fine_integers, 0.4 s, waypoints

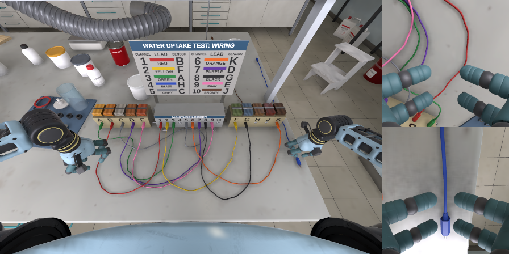R 404 -474 11, 0 -1 -100, -1 -100 1, 17, tips 19 -16 109, 19 17 109, -19 17 109, -19 -17 109. L 319 337 131, 0 0 -100, -56 83 0, 28, tips 19 22 109, 19 -22 109, -19 -22 109, -19 22 109. Base. Head 0 56. Camera 123 0 644, 56 0 -83, 0 -100 0
40435,-47356,1131,31351,-108,15,1663,1858,-1607,10880,1857,1676,10867,-1857,1697,10893,-1857,-1696,10891,31919,33713,13111,-9286,30005,-41,2840,1857,2238,10923,1857,-2221,10920,-1857,-2225,10920,-1857,2235,10922,0,0,0,-5,9802

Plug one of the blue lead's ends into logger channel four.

40369,-47381,-1141,31343,-240,-3,1523,1858,-1537,10851,1857,1489,10813,-1857,1411,10839,-1857,-1410,10838,31902,33715,13112,-9289,30014,-50,2844,1857,2242,10917,1857,-2229,10910,-1857,-2233,10910,-1857,2242,10912,0,-7,2,-8,9792
